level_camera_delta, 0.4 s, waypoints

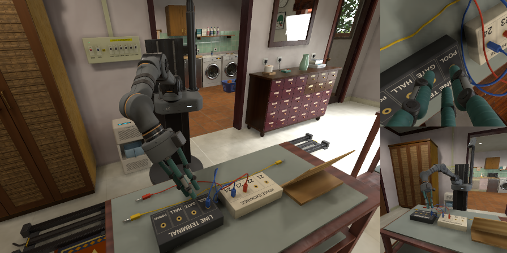R -14 420 409, 48 85 -23, 68 -19 71, 27. Base. Camera 521, -2 44 90, 100 4 0

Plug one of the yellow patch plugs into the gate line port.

R454475513500483548500 B500500500
